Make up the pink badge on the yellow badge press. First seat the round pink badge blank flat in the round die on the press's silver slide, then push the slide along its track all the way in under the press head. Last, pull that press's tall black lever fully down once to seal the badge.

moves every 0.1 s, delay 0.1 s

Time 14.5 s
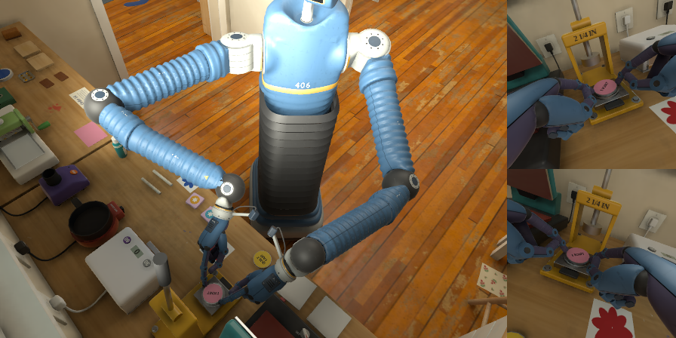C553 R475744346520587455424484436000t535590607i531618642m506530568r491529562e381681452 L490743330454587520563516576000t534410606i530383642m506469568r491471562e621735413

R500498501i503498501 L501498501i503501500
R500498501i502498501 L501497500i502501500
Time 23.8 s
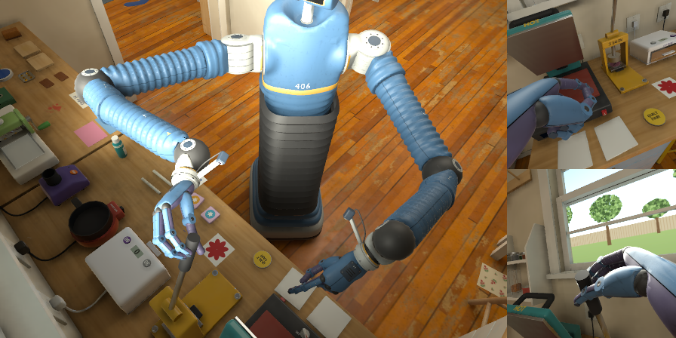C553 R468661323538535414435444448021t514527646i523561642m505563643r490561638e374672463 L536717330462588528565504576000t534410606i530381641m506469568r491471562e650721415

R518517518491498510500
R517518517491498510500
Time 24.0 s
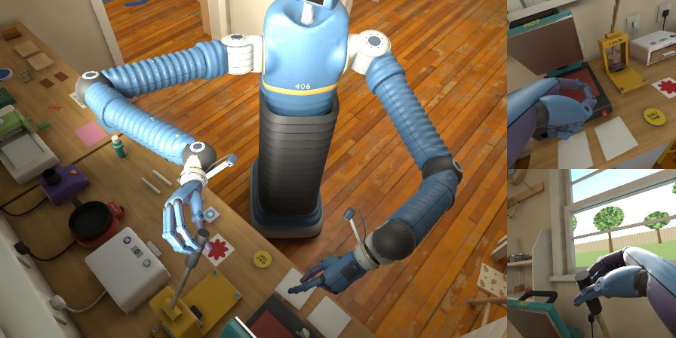C553 R472664326536531412440436452021t514526646i523561642m505563643r490561638e374674463 L536717330462588528565504576000t534410606i530381641m506469568r491471562e650720415

R516520516491498510500e499513499
R516521515491497511500e500511499 Le496499499
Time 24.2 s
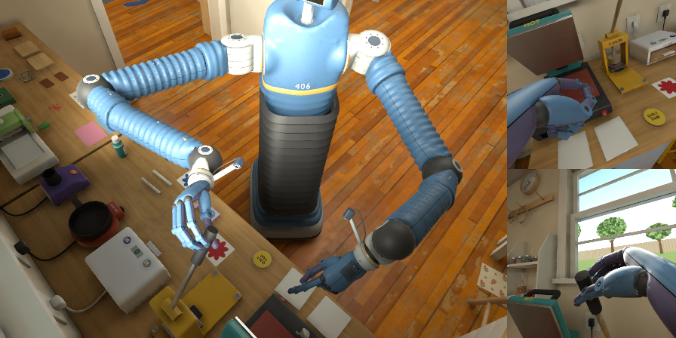C553 R475668329534527410445428457021t514526646i523561642m505564643r490561638e373678463 L536717330462588528565504576000t534410606i530381641m506469568r491471562e650720415

R514521514492498511500
R514523514492498510500
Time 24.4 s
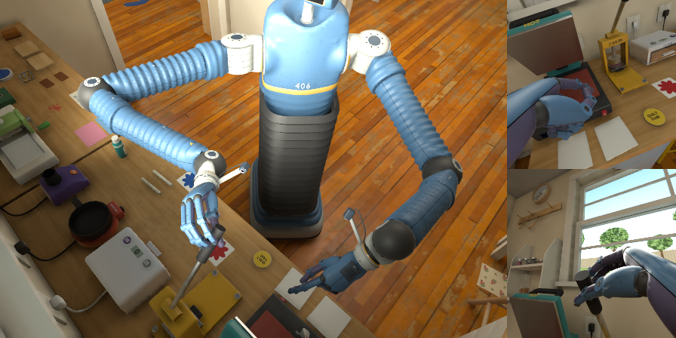C553 R478672332533523409452421462021t514526646i523561642m505564643r490561638e373680463 L536716330462588528565504576000t534410606i530381641m506469568r491471562e650720415

R513524512492498510500
R511523511492498510500e502513497
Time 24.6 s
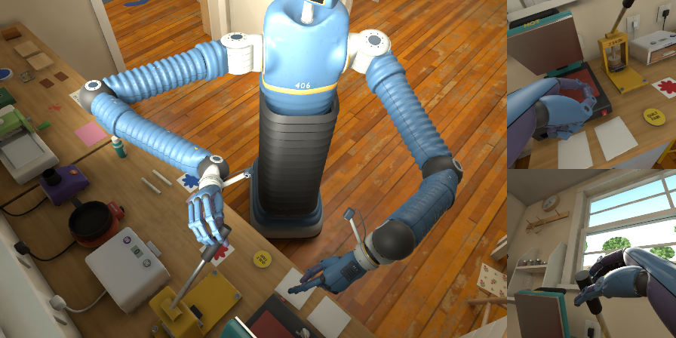C553 R480677335532520407459415468021t514527646i523561642m505564643r490561638e373683463 L536717330462588528565504576000t534410606i530381641m506469568r491471562e650720415

R509520509493498509500e501510498
R507517507495498507500e500508499
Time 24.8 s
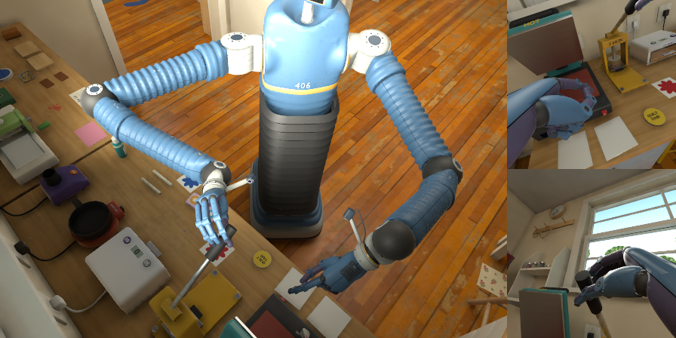C553 R482682337531516406466410474021t514527646i523561642m505564643r490562638e373685462 L536717330462588528565504576000t534410606i530381641m506469568r491471562e650720415

R506513505497499505500
R504508504498499503500
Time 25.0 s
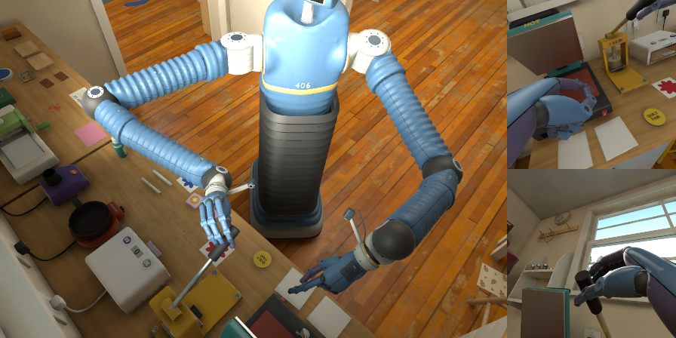C553 R484685338530513406472407478021t514527646i523561642m505564642r490562638e373687462 L536717330462588528565504576000t534410606i530381641m506469568r491471562e650720415

R504508503499499503500
R504508503499499503500
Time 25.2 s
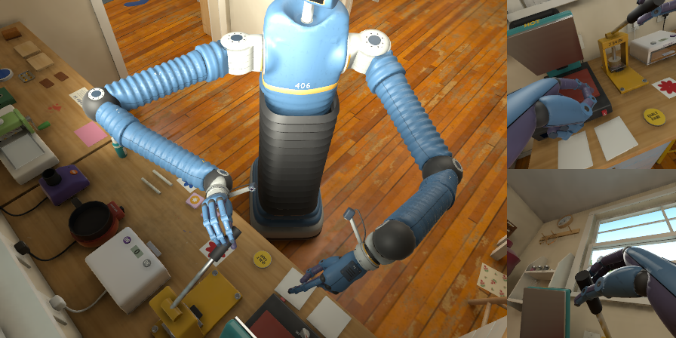C553 R484687339530511405474405481021t514527646i523561642m505564642r490562638e374688462 L536716330462588528565504576000t534410606i530381641m506469568r491471562e650720415

R503508503499499502500
R503509503500498502500
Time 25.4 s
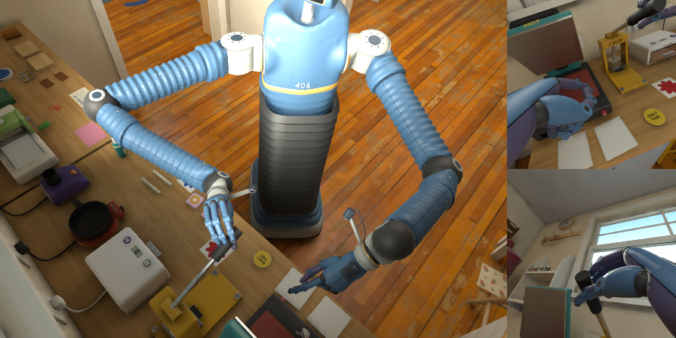C553 R485689339530510405477404483021t514527646i523561642m505564642r490562638e374689461 L536717330462588528565504576000t534410606i530381641m506469568r491471562e650720415

R504511503
R503512503501499500500e502503497
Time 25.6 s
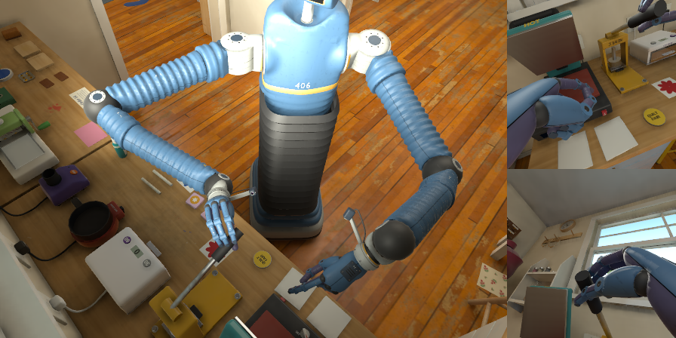C553 R485691340530509405478404484021t514527646i523561642m505564642r490562638e374690462 L536717330462588528565504576000t534410606i530381641m506469568r491471562e650720415

R503512503
R504515503502499501500i497480492r500492497
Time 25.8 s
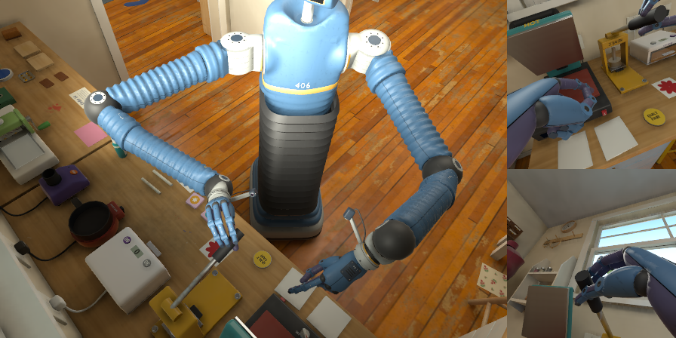C553 R485693340530508405479403486020t514529646i523562643m505566643r490564638e374691461 L536716330462588528565504576000t534410606i530381641m506469568r491471562e650720415

R504514502t503530494m500484494r500493497
hold
